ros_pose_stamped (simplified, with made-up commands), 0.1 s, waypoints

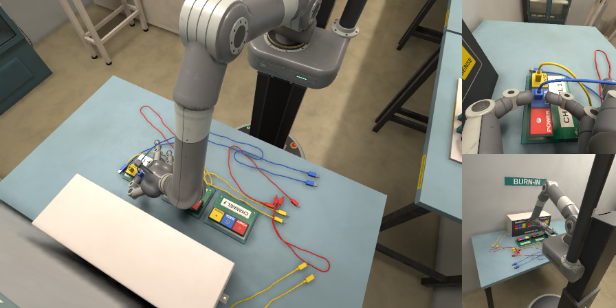R 587 -286 56, -9 -81 -58, -100 10 2, 20, tips 0 -23 158, 30 117 163, 0 21 160, -30 121 160. Base. Camera 778 136 839, -44 -20 -87, -43 90 1
pose: {position: {x: 0.5868, y: -0.2863, z: 0.0561}, orientation: {x: 0.602, y: -0.655, z: 0.300, w: 0.344}}
gripper: {position: 0.0202}
thumb: {thumb_x: 0.0000, thumb_y: -0.0226, thumb_z: 0.1579}
index: {index_x: 0.0303, index_y: 0.1174, index_z: 0.1626}
middle: {middle_x: 0.0000, middle_y: 0.0209, middle_z: 0.1598}
ring: {ring_x: -0.0303, ring_y: 0.1212, ring_z: 0.1597}
base: {forward: 0.0000, left: 0.0000, turn_left: 0.000}

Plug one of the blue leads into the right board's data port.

pose: {position: {x: 0.5866, y: -0.2862, z: 0.0559}, orientation: {x: 0.602, y: -0.655, z: 0.300, w: 0.344}}
gripper: {position: 0.0235}
thumb: {thumb_x: 0.0000, thumb_y: -0.0236, thumb_z: 0.1579}
index: {index_x: 0.0303, index_y: 0.1241, index_z: 0.1570}
middle: {middle_x: 0.0000, middle_y: 0.0219, middle_z: 0.1598}
ring: {ring_x: -0.0303, ring_y: 0.1242, ring_z: 0.1568}
base: {forward: -0.0001, left: 0.0000, turn_left: 0.000}
